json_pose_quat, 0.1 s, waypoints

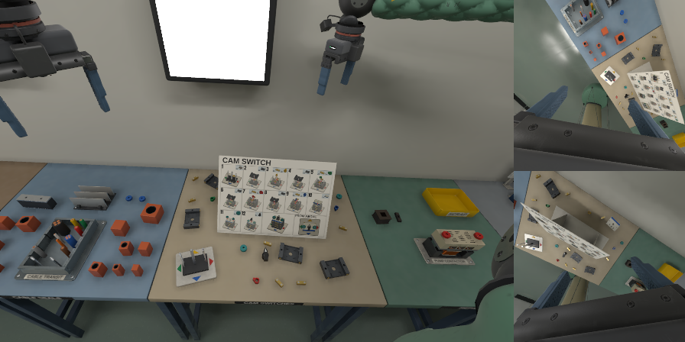R 580 -521 1410, 0 0 -100, -3 -100 0, 110. L 735 90 1468, 0 0 -100, 0 -100 0, 110. Base. Camera 274 112 1681, 49 -54 -69, -70 -71 5
{"right": {"position": [0.580, -0.521, 1.410], "rotation": [0.002, -1.000, 0.017, 0.001], "gripper": 0.110}, "left": {"position": [0.735, 0.090, 1.468], "rotation": [0.001, -1.000, -0.001, 0.001], "gripper": 0.110}, "base": [0.000, 0.000, 0.000]}

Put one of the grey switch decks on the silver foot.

{"right": {"position": [0.562, -0.542, 1.388], "rotation": [0.003, -0.998, 0.069, 0.000]}, "left": {"position": [0.734, 0.091, 1.468]}}
